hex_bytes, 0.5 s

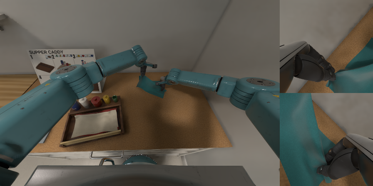R 167 536 463, 0 100 -7, 0 7 100, 0, tips 16 36 125, 22 48 125, 6 47 126. L 24 428 509, 0 100 1, -15 1 -99, 0, tips 16 -38 126, 22 -50 126, 3 -45 125. Base. Head 0 52. Camera 1357, 0 79 62, 100 0 0

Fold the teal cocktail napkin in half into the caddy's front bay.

80A82272C7DD7FD7E2FFF7FD7EF80C80280D8067FC80C80B79081E7CC800800800FFF800800800800800800800800800800800800800800
